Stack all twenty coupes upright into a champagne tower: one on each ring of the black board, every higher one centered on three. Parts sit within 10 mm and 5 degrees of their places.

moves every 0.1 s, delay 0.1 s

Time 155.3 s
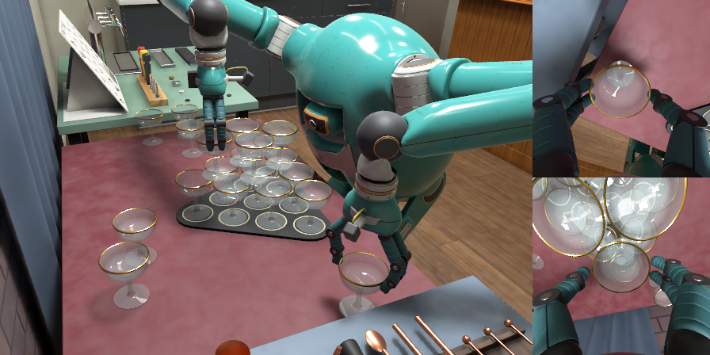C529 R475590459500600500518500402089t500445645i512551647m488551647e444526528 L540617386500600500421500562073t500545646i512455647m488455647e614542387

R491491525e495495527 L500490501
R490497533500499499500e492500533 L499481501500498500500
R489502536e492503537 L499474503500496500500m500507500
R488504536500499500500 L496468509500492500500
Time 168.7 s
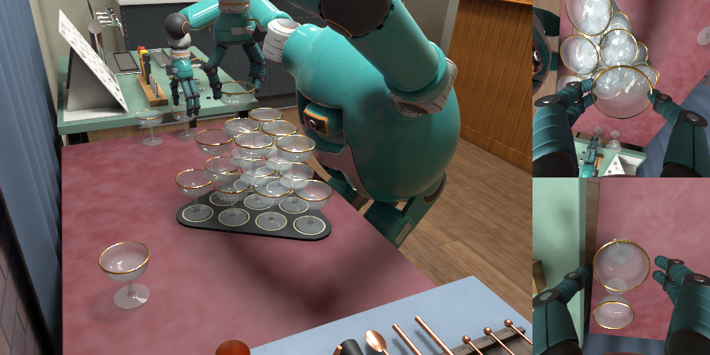C529 R437616567500600500561500421092t500444645i512554647m488554647e483544626 L485567465500600499423499436072t500546645i512457646m488457646e530517405

R500503500
hold
hold
hold
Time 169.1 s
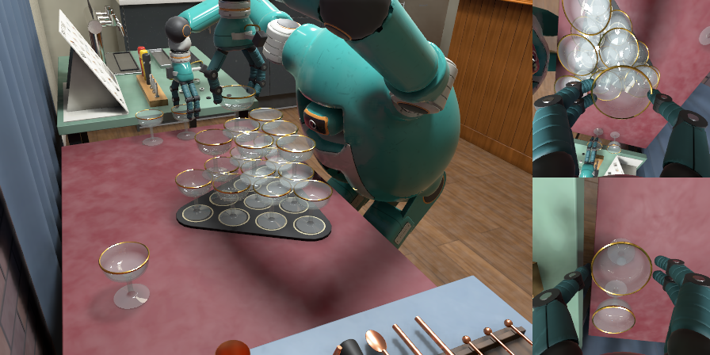C529 R438617567500600500561500421092t500444645i512554647m488554647e483544626 L485568465500600499423499436072t500546645i512458646m488457646e530518405

Rt500513500i500492500m500492500 L500501500t500495500i500504500m500504500
R500501500t500516500i500489500m500489500 Lt500501500i500500501m500500501
Rt500513500i500489500m500489500 Lt500502500i500498500m500498500
Rt500497500i500496500m500496500 L500500500t500503500i500497500m500497500
Ri500499500m500499500 L500496500t500503500i500496500m500496500
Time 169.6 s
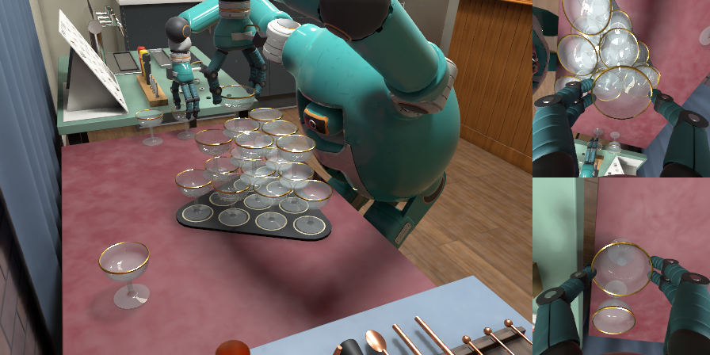C529 R438617567500600500561500421073t500456646i512546647m488546647e483544626 L485569465500600499423499436075t500548645i512456647m488456647e530518405

Rt500501500i500498500m500498500 L500490500t500507500i500491500m500492500
Rt500505500i500496500m500495500 L498483498i500491500m500492500
R500499500 L496479494i500494500
R500493500t500508499i500491499m500491499 L490485484
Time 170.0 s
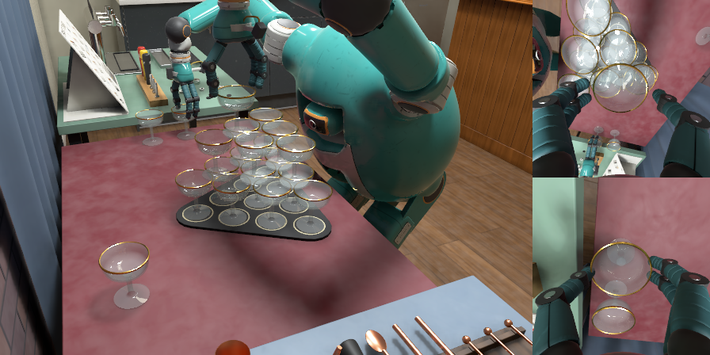C529 R438617567500600500561500421073t500454646i512545647m488544647e483544626 L485563465500600499423499436090t500554645i512447647m488448647e531516406

R501486499t500509499 L484494474
R505478489 L480502467
R509472478500499500500t500509500e489502496 L479505464
R514470468500498500500e479502490 L479507464
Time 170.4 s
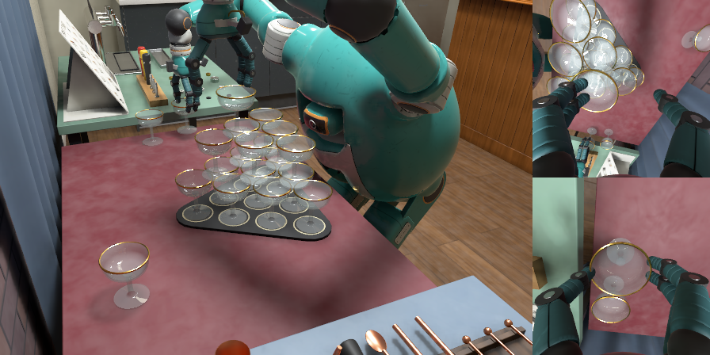C529 R439610564500600500561500421071t500454645i512543646m488543646e483544626 L478561453500600499423500436092t500555645i512446647m488447647e532518404

R517472461500498500500 L478508465
R519474459500497500500 L478509465
R519475458500497499500 L479510464e500508495
R520475459500497499500 L479510465
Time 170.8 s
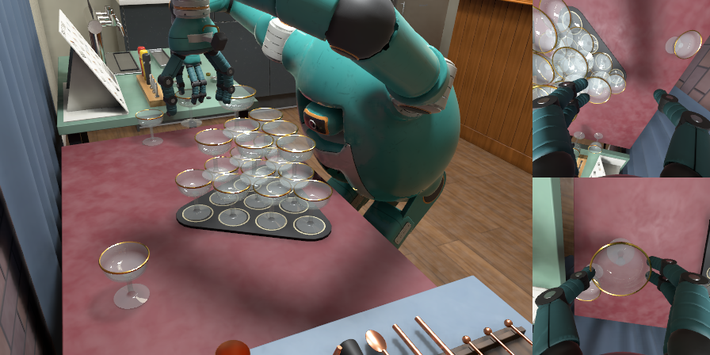C529 R447598548499600500564500423071t500454645i512543646m488543646e472543621 L468565438501600499423500436092t500555645i512446647m488447647e532523400

R521474460500496500500 L479509465
R522475460500496500500 L479509465
R523475460500497499500 L478509465
R525474461500497499500 L478511465
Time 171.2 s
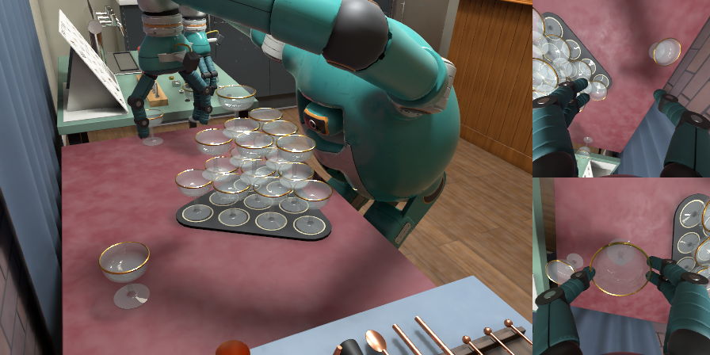C529 R456588530499600500568501426071t500454645i512543646m488543646e457539607 L459569422501600499424500436092t500555645i512446647m488447647e530527399

R526474463500497500500e477479456 L479512466
R527475463499497500500e483476455 L480516467
R528474464499496499500e487477454 L481519469
R529475465500496499500e491477452 L483524472
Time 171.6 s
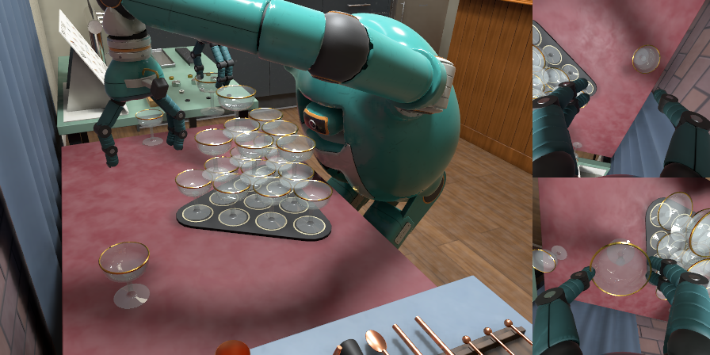C529 R470575512500600500572500430071t500454645i512543646m488543646e445528583 L449576406501600500424500436092t500555645i512446647m488447647e523533402

R530475465500497500500e496475452 L484528474
R531474466499497500500e501475453 L487532478500500501500
R532475467499496500500e505476454 L489535482
R534477467500496500500 L491538486
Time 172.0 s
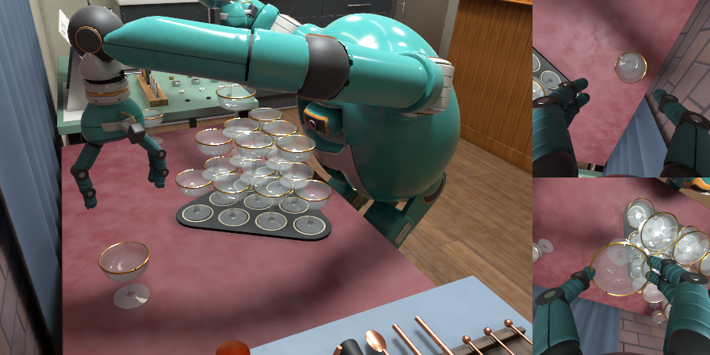C529 R481565499499600500575500433071t500454645i512543646m488543646e445519567 L444588397500600500424500436092t500555645i512446647m488447647e519539403

R534480468500497500500e507486450 L494539490
R533487469500497499500 L496537494
R530496472500497499500 L498532496
R521505481 L499523499
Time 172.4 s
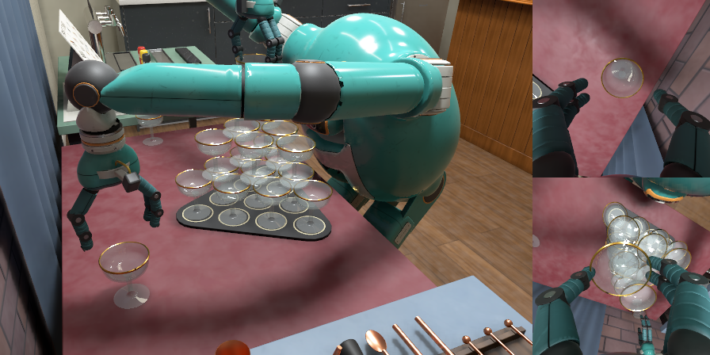C529 R498559484500600501578501437071t500454645i512543646m488543646e450511541 L442606393500600500423500436092t500555645i512446647m488447647e516550403

R510510491499498500500 L500513500
R502508498 L499505500
hold
L500500500
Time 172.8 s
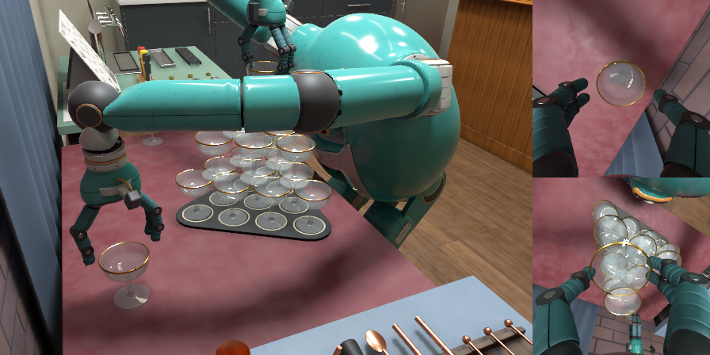C529 R500562482500600500579500439071t500454645i512543646m488543646e450512537 L441609393500600500423500436092t500555645i512446647m488447647e516552402

hold
hold
hold
R499507498 L500506500
R499514496 L500512500
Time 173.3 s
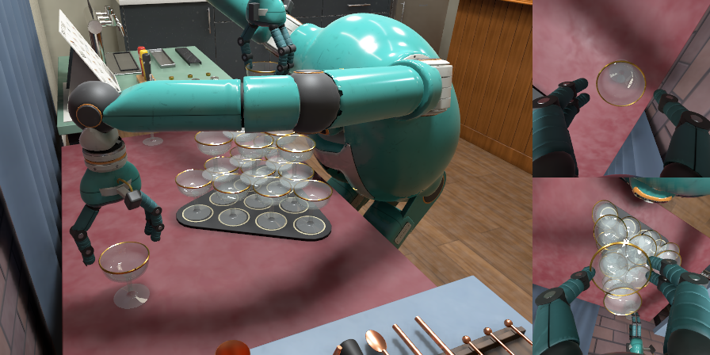C529 R500562482500600500579500439071t500454645i512543646m488543646e450512538 L442609393500600500424500436092t500555645i512446647m488447647e516552402

R498517496 L500516499
R498515497 L500514500
R499510499 L500510500
R500506500 L500506500
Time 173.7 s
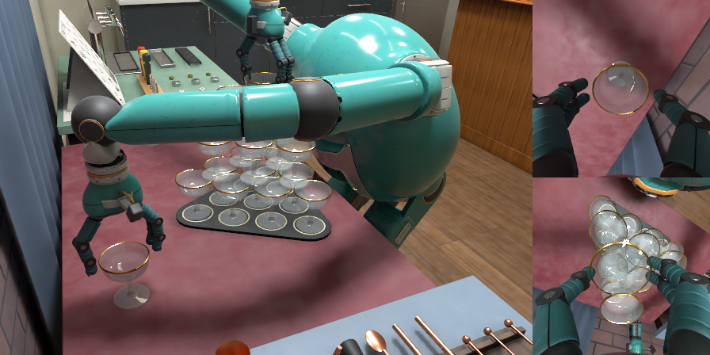C529 R500568480500600500579500439071t500454645i512543646m488543646e449514536 L442615393500600500424500436092t500555645i512446647m488447647e516554402

hold
hold
hold
R500501500t500505500i500496500m500496500 L500500500t500487500i500508500m500508500
Rt500501500i500499500m500499500 L500501500t500484500i500511500m500512500
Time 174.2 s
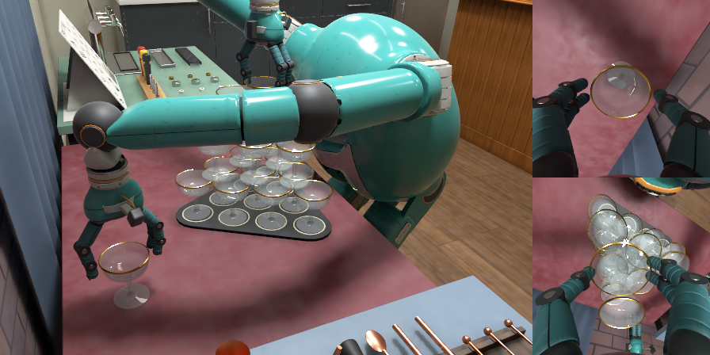C529 R500570480500600500579500439071t500454645i512543646m488543646e448515535 L442617393500600500424500436091t500555645i512447647m488447647e516555402

Rt500498500i500502500m500502500 Lt500487500i500511500m500512500
R500499500t500497500i500503500m500503500 Lt500506500i500499500m500499500
R500494500t500497500i500504500m500504500 Lt500504500i500500499m500501500
R500487500t500493500i500509500m500509500e504493504 Lt500498500i500502500m500503500
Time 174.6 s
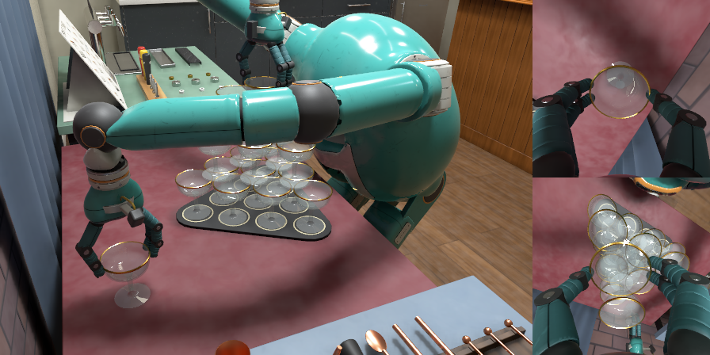C529 R500569480500600500579500439077t500451645i512545646m488545646e448515536 L442617393500600500424500436076t500547646i512454647m488454647e516555402

R496479503t500493500e504491509 Lt500491500i500508500m500508500
R491474509t500496500i500506500m500506500e501493515 L500499500m500508500
R481482518500501499500e495501526 L500494500t500492499i500508499m500509499
R472494526e489509536 L502487501t500491499
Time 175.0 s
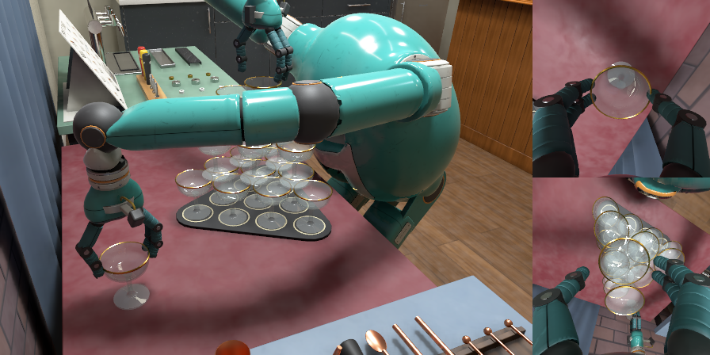C529 R498562482500600500579500439090t500445646i512553647m488553647e449512539 L442617393500600500424500436072t500545646i512456647m488456647e516555402

R466504531500502500500e487515542 L510478504
R465510532e489518544 L520472508
R466515531501502500500e492519545 L531472511i500507500m500508500
R466516530 L538473514
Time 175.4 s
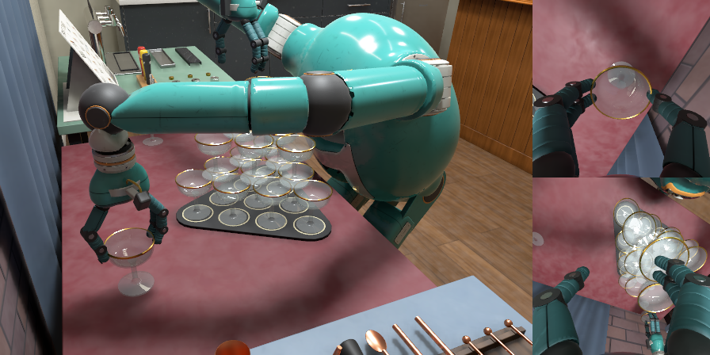C529 R484562494501600499578499437091t500445646i512554647m488554647e444518557 L446609394500600499423499436071t500545645i512457646m488457646e522550397

R466516530500501501500 L540474517
R466516531500502501500 L540475518501500499500
R466516531 L540474520e532481487
R465517530500502500500 L539474521e530482490
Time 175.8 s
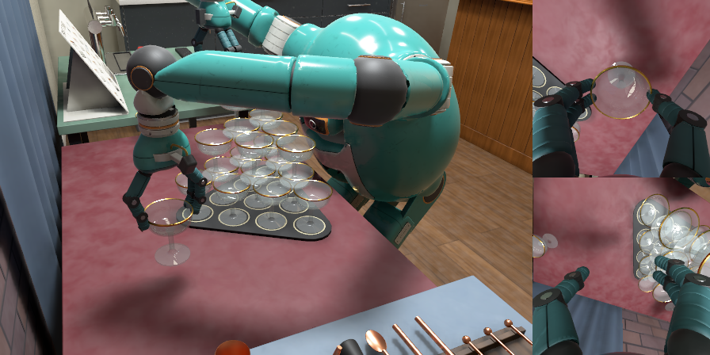C529 R467570509500600500576499435091t500445646i512554647m488554647e444529581 L464596402499600499423499436071t500545645i512457647m488457647e541540386

R466517530 L537474523e527483493
R466516530501502501500 L535474525
R466516530501502501500 L533473527
R466517531500502500500 L531473529
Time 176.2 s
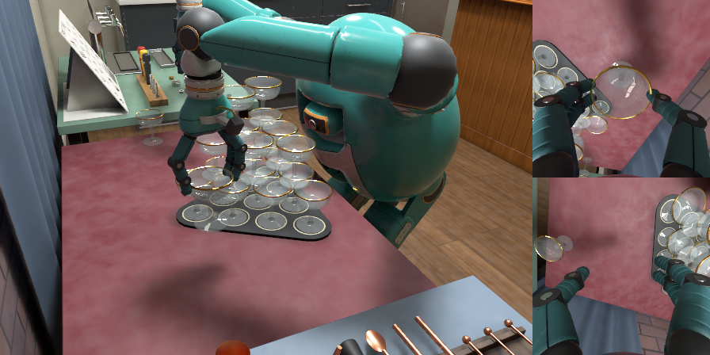C529 R452577522500600500574500433091t500445646i512554647m488554647e450536597 L480585412499600499423499436071t500545645i512457647m488457647e552533384

R466516531500502500500 L529473531
R466516530500502501500 L526473533
R466517529 L523474535
R466517530500502501500 L521474537e501481509
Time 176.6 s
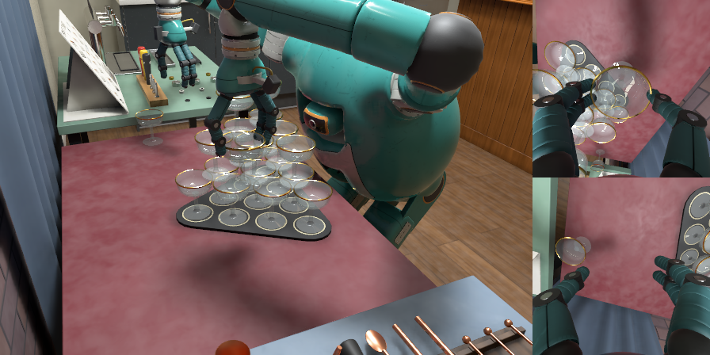C529 R437584535500600500572499431091t500445646i512554647m488554647e457539607 L492573426499600499424499436071t500545645i512457647m488457647e555527385

R466519530 L520474539
R468522529500502501500 L518475540
R470526526 L516478541
R472529524500502500500 L515481542
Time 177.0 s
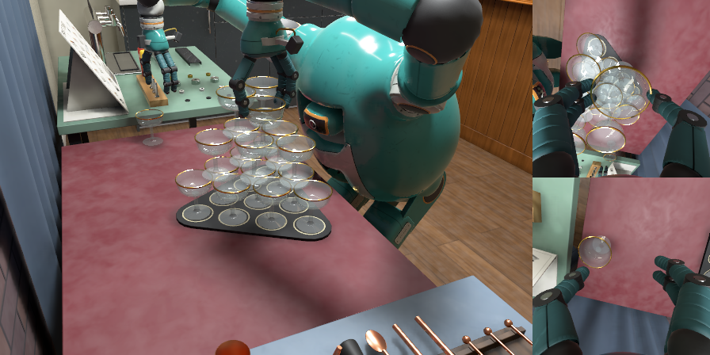C529 R424592546500600500571500430091t500445646i512554647m488554647e461540611 L500563441499600499424499436071t500545645i512457647m488457647e554520389

R478532519 L514488540
R484533514500502501500 L512496537
R491527507 L508505524
R497518503 L504509511e497497504
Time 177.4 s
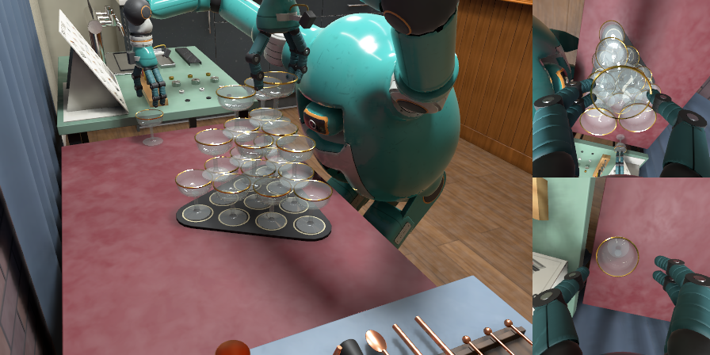C529 R414605554501600500569499428091t500445646i512554647m488554647e462541613 L506558458500600499423499436071t500545645i512457647m488457647e548513397

R500508500 L501507503
hold
hold
hold
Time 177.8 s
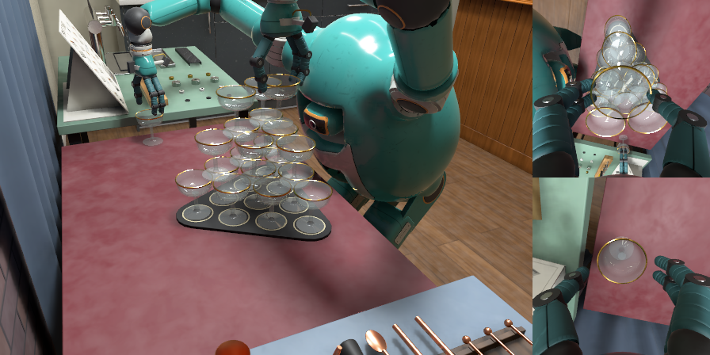C529 R413610555500600500569500428091t500445646i512554647m488554647e462542613 L507561461500600500423500436071t500545645i512457647m488457647e547513398

hold
R500506499 L499507499
R500513499 L499513500
R500516499 L498515500
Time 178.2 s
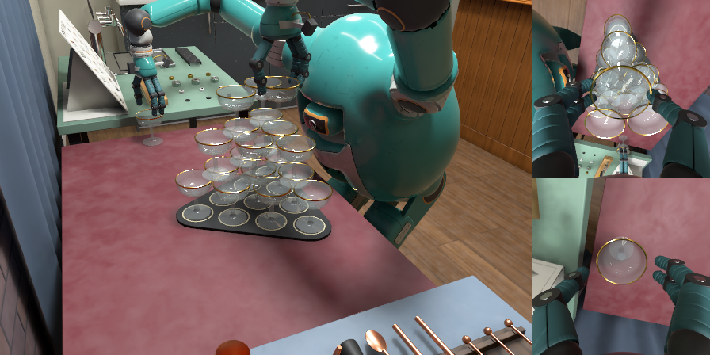C529 R413613555500600500569500428091t500445646i512554647m488554647e461542612 L507564461500600500423500436071t500545645i512457647m488457647e547514397

R500514500 L498513501500500499500
R500510500 L499510501
R500506500 L500506501500500500500
R500503500 L500503500
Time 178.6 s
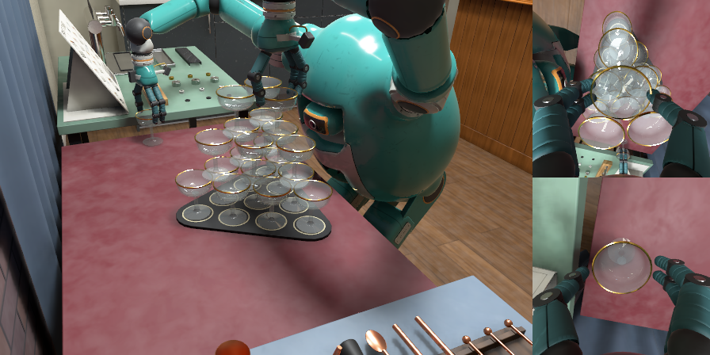C529 R413617555500600499569500428091t500445646i512554647m488554647e461542612 L506568461501600500423500436071t500545645i512457647m488457647e545515397

L500501500
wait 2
Rt500510500i500491500m500491500 Lt500496500i500503500m500504500
R500501500t500513500i500488500m500488500 Lt500501500i500501500m500501500
Ri500488500m500488500 Lt500501500i500498500m500498500
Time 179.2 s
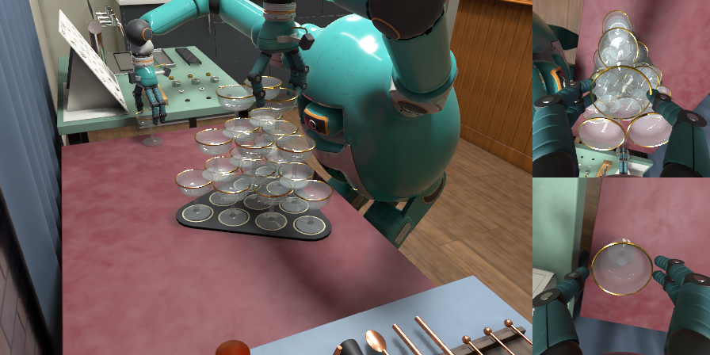C529 R413618555500600499569500428088t500447646i512552647m488552647e461542612 L506568461500600500424500436071t500545645i512457647m488457647e545515397

Rt500506500i500495500m500495500 L500500500t500502500i500497500m500497500
Rt500495500i500499500m500499500 L500497500t500503500i500496500m500496500
Rt500499500i500497500m500497500 L500492500t500508500i500492500m500492500
Rt500504500i500494500m500494500 L500485500t500508500i500492500m500492500
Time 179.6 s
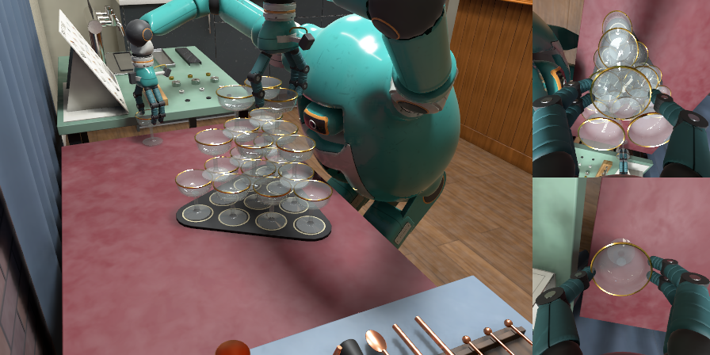C529 R413618555500600499569500428073t500454646i512545647m488544647e461542612 L506568461501600500424500436077t500548645i512454647m488454647e545515397

R500499500i500494500m500494500 L501480498t500505500
R500493500t500509499i500491499m500491499 L505483489
R501484499 L511490479
R505473492m500491499 L515497471e529506483
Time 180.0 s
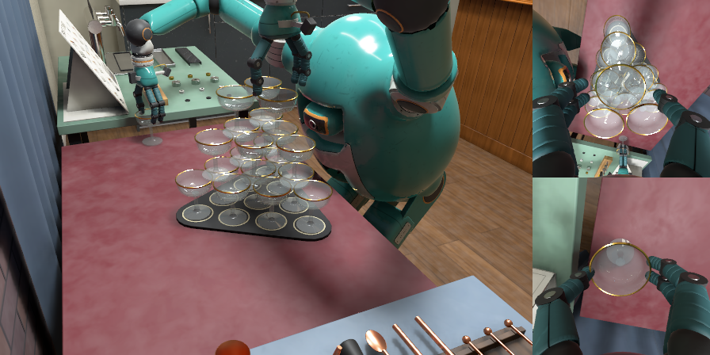C529 R413617555500600499569500428072t500453646i512542647m488542647e461542612 L507561459500600500423500436091t500555645i512447647m488446647e548514396

R510465484 L516501467
R516464475t500509500m500492500 L517504466
R521466468 L517506466
R524468464 L516507467
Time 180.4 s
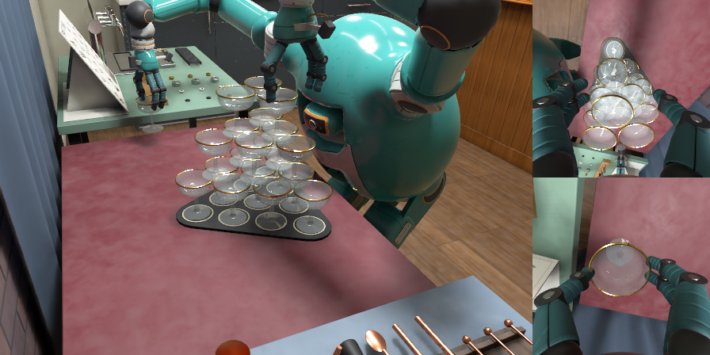C529 R419602547500600499569500428071t500453645i512542646m488542647e459541610 L515561444500600500424500436091t500555645i512446647m488446647e565520387

R525470464 L516508467
R525471464e483494479 L516509467
R525471464 L516511468
R526471463 L515514469
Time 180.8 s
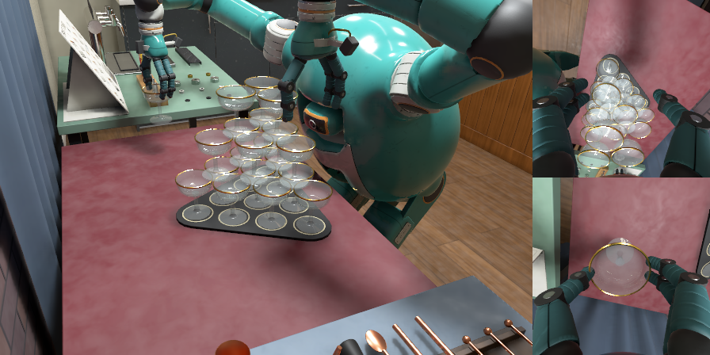C529 R428591533500600500569500427071t500453645i512542646m488542647e454540604 L521564431500600500424500436091t500555645i512446647m488446647e576525383

R527473464 L515517470
R527472465 L513521473
R528471466e486486466 L511525478
R529471467e489483465 L508526485
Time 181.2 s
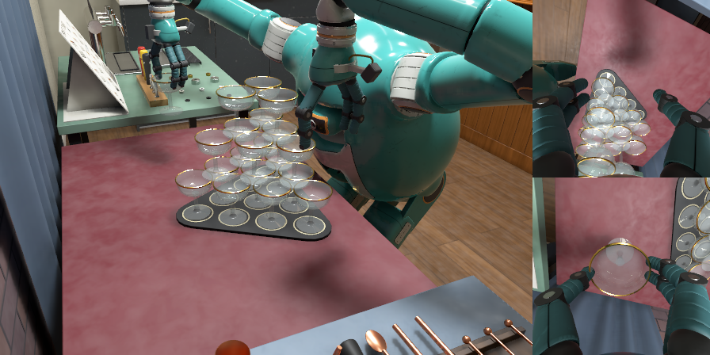C529 R440578518499600500569500427071t500453645i512542646m488542647e446536591 L527572418500600500424500436091t500555645i512446647m488446647e590533381

R530471467e491482463 L505523491
R531471468e493482461 L502517496
R531471469e498478460 L501511498
R532471470
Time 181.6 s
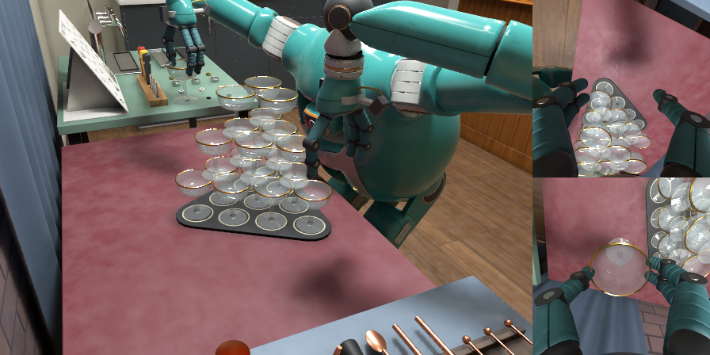C529 R453565503499600500569500427071t500453645i512542646m488542647e442528575 L530581414501600500424500436091t500555645i512446647m488446647e596536381

R533471470 L500501500
R533472471
R533472472
R535472472e515476462
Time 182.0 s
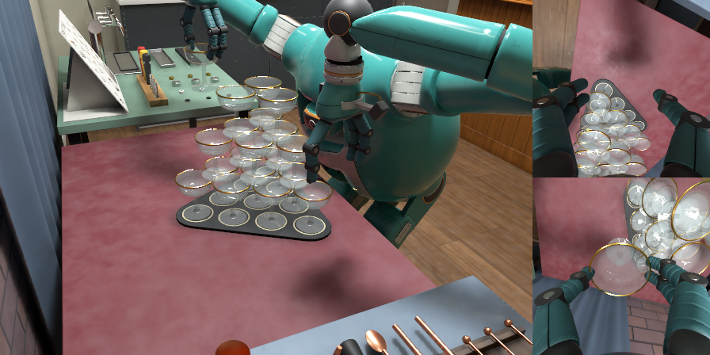C529 R467553491499600500568500427071t500453645i512542646m488542647e444519558 L530583413501600500424500436091t500555645i512446647m488446647e597537381

R536471472e519475463
R537473473500500500500e521477464
R537476473e523480465
R536483473e523484467
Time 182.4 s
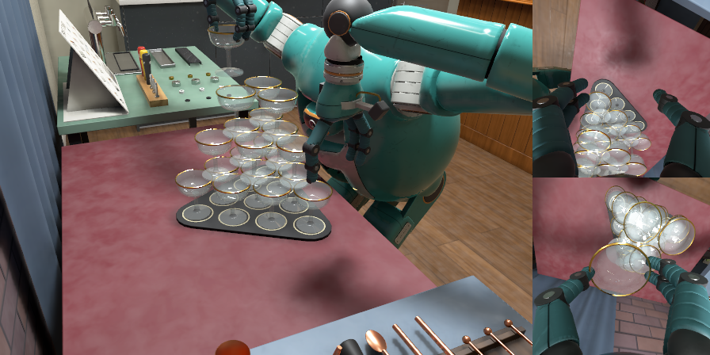C529 R483541479499600500568500427071t500453645i512542646m488542647e451509542 L530583413501600500424500436091t500555645i512446647m488446647e597536381

R533492476e520489471
R522503484e511495482
R510510492e503500493
R502508498
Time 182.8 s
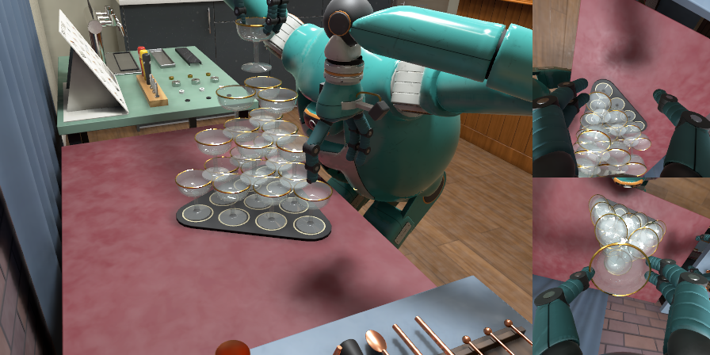C529 R497537469499600500568501427071t500453645i512542646m488542647e460504530 L530583413500600500424500436091t500555645i512446647m488446647e597536381

R500503500
hold
hold
hold
R501506499
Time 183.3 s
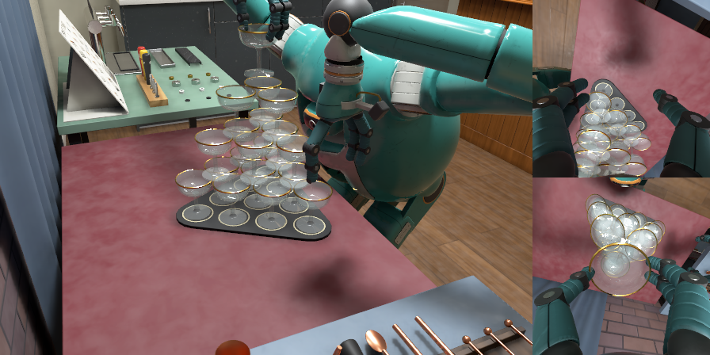C529 R498540468499600500568500427071t500453645i512542646m488542647e460504529 L530583413500600500424500436091t500555645i512446647m488446647e597537381

R501513498
R501515498
R500514499
R500510499
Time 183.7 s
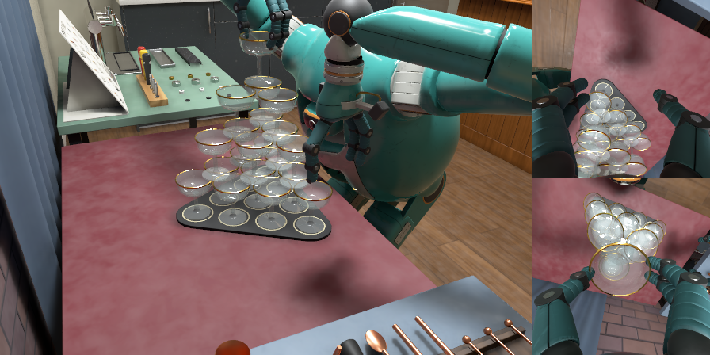C529 R498544468499600500569500427071t500453645i512542646m488542647e458506529 L530583413500600500424500436091t500555645i512446647m488446647e597537381

R500506500
hold
R500501500
hold
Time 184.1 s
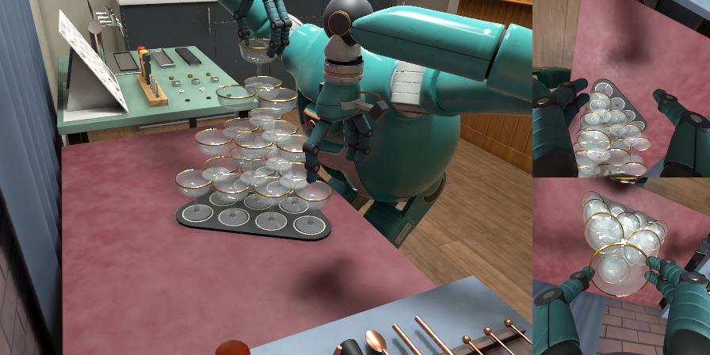C529 R498547468500600500569500427071t500453645i512541646m488542647e457507529 L530583413500600500424500436091t500555645i512446647m488446647e597537381

hold
R500501500500501500500t500507500i500494500m500494499
R500501500500502500500t500502500i500498500m500498500
Rt500499500i500501500m500501500
R500500500t500498500i500502500m500502500
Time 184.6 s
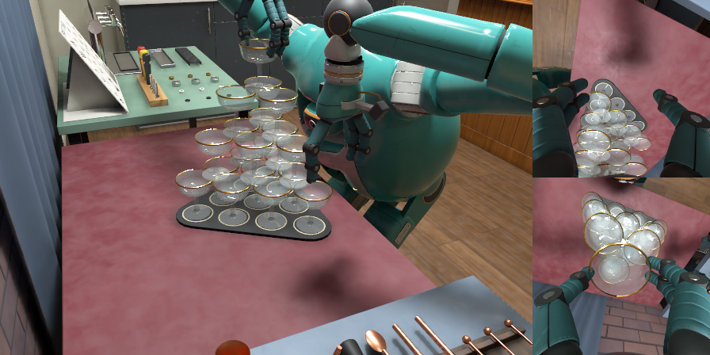C529 R498547468500600499567500426072t500453645i512542646m488542647e457507529 L530583413500600500424500436091t500555645i512446647m488446647e597537381

R500494500t500497500i500503500m500503500
R499486501t500496500i500504500m500504500
R495481509t500491500i500511500m500510500
R490481519t500494500i500509500e498494520
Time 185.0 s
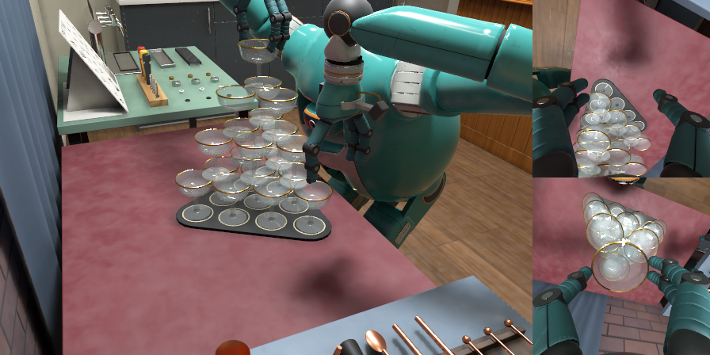C529 R498543468500600500567500426080t500449645i512546646m488546647e458506529 L530583413500600500424500436091t500555645i512446647m488446647e597537381

R482489532t500498500e490499532
R476499541e483507541
R474505546500499500500e481513546
R474508546e484515548
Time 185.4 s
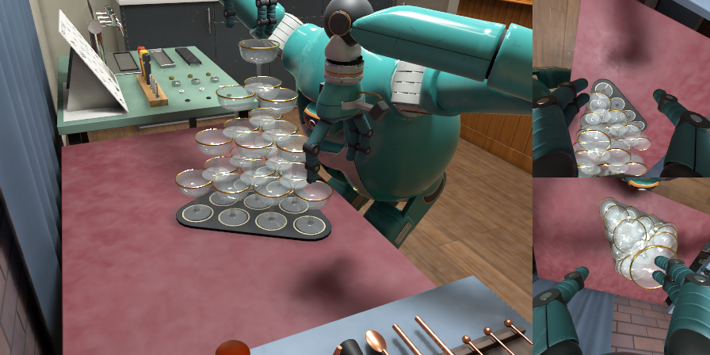C529 R489540483500600499567500426092t500445645i512554646m488553647e454506541 L530583413500600500424500436091t500555645i512446647m488446647e597536381

R474509545e487517548
R474510545e490519548
R474511545e494520548
R475514544501500500500e498521548
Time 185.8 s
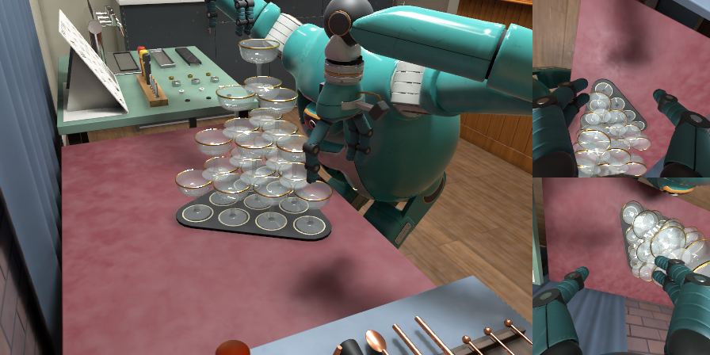C529 R478544502500600499568499427092t500445645i512554646m488553647e448514563 L530583413500600500424500436091t500555645i512446647m488446647e597537381

R476518543
R477523540501499500500
R480530533
R485534525
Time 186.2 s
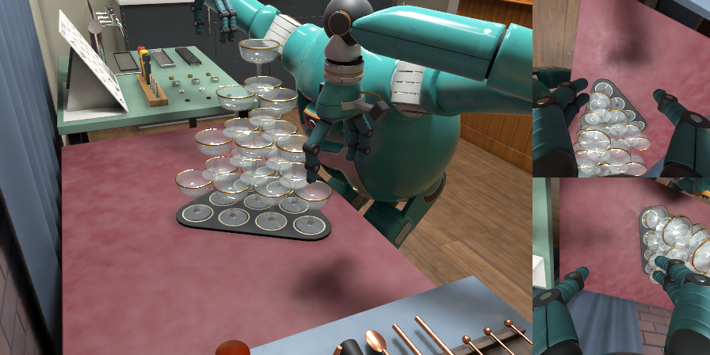C529 R467552520500600499568500427092t500445645i512554646m488553647e448524584 L530583413500600500424500436091t500555645i512446647m488446647e597537381

R492528514
R497519505
R499510500
hold
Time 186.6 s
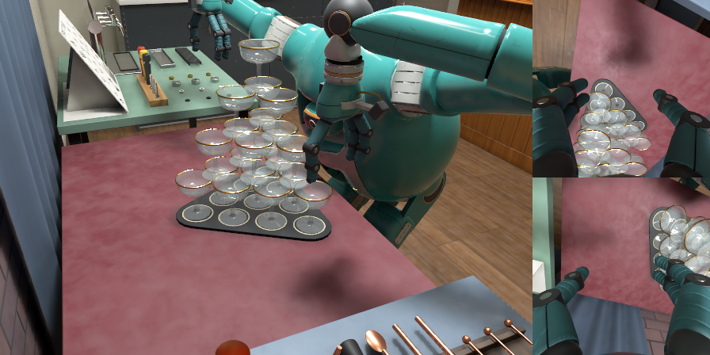C529 R464563525500600500569500427092t500445645i512554646m488553647e450531595 L530583413500600500424500435091t500555645i512446647m488446647e597537381

R500500500
hold
hold
hold
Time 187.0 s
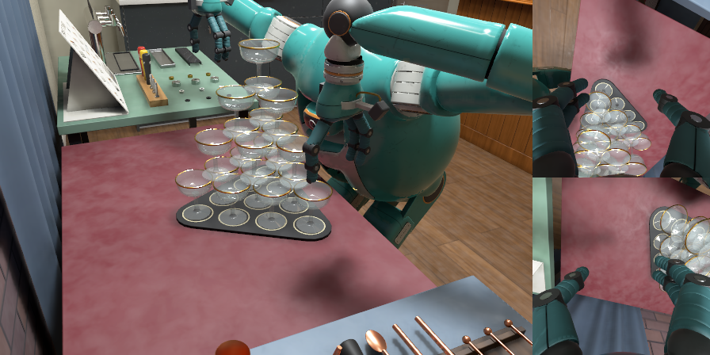C529 R464563525500600500569500427092t500445645i512554646m488553647e450531595 L530583413500600500424500436091t500555645i512446647m488446647e597536381

hold
hold
hold
hold
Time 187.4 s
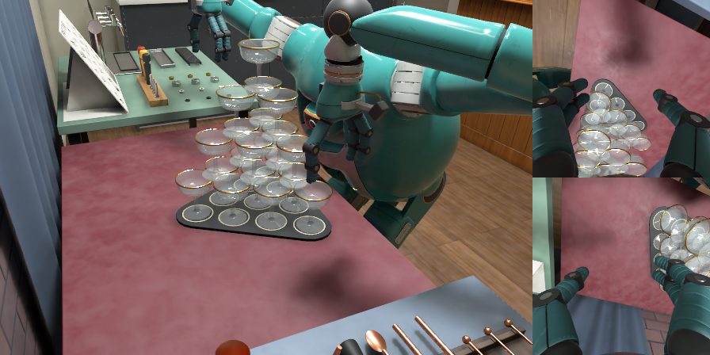C529 R464563525500600500569500427092t500445645i512554646m488553647e450531595 L530583413500600500424500436091t500555645i512446647m488446647e597536381

done
